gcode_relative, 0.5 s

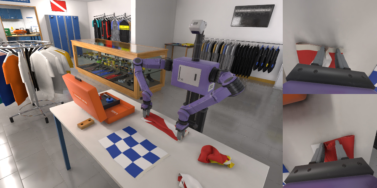R 388 -217 15, 0 0 -100, -100 0 0, 36. L 419 160 15, 0 -1 -100, 100 -1 0, 36. Base. Camera 1297 604 776, -65 -64 -41, -71 71 2

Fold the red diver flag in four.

T1 G91 G1 X15.0 Y-0.5 Z-0.2 A0.0 B0.0 C0.0 S59.9
T2 G91 G1 X12.1 Y0.3 Z0.2 A0.0 B0.0 C0.0 S47.6
